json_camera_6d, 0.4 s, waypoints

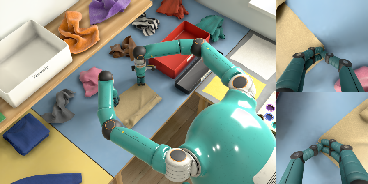R 16 -56 1990, 4 60 80, 3 80 -60, 0, tips 0 -5 141, 12 6 143, -12 6 143. L -144 64 1911, 5 56 82, -99 -7 11, 0, tips 0 5 143, 12 -6 145, -12 -7 145. Base. Camera 1614, -4 -57 -82
{"right": {"position": [0.016, -0.056, 1.990], "rotation": [0.999, -0.046, -0.010, 0.031, 0.799, -0.601], "gripper": 0.000, "thumb": [0.000, -0.005, 0.141], "index": [0.012, 0.006, 0.143], "middle": [-0.012, 0.006, 0.143]}, "left": {"position": [-0.144, 0.064, 1.911], "rotation": [-0.115, 0.823, -0.557, -0.992, -0.066, 0.107], "gripper": 0.000, "thumb": [0.000, 0.005, 0.143], "index": [0.012, -0.006, 0.145], "middle": [-0.012, -0.007, 0.145]}, "base": [0.000, 0.000, 0.000]}

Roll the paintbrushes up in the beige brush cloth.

{"right": {"position": [0.017, -0.054, 1.994], "rotation": [0.999, -0.047, -0.014, 0.029, 0.800, -0.599], "gripper": 0.006, "thumb": [0.000, -0.012, 0.145], "index": [0.012, 0.011, 0.146], "middle": [-0.012, 0.010, 0.147]}, "left": {"position": [-0.145, 0.066, 1.914], "rotation": [-0.115, 0.821, -0.559, -0.992, -0.066, 0.108], "gripper": 0.000, "thumb": [0.000, -0.010, 0.134], "index": [0.012, 0.006, 0.139], "middle": [-0.012, 0.005, 0.139]}, "base": [0.000, 0.000, 0.001]}
